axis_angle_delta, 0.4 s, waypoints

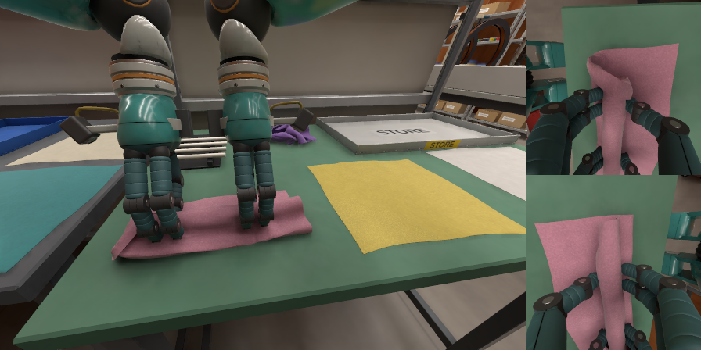R 390 -29 25, -33 -1 -94, -94 -4 33, 24, tips 0 -24 146, 12 17 146, -12 17 147. L 386 77 27, -34 -2 -94, 94 4 -34, 23, tips 0 21 146, 12 -19 147, -12 -19 148. Base. Head -9 31. Camera 197 -13 201, 84 -13 -52, -15 -99 0

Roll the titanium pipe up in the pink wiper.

right position: 0.0 0.0 0.0; gripper: 0.8; thumb: 0.0 1.1 -0.3; index: 0.0 -0.8 -0.3; middle: 0.0 -1.0 -0.3
left rotation: 0.60 0.54 0.59 0.1; gripper: 0.8; thumb: 0.0 -1.4 -0.4; index: 0.0 0.9 -0.3; middle: 0.0 1.0 -0.3
base: 0.0 0.0 0.0
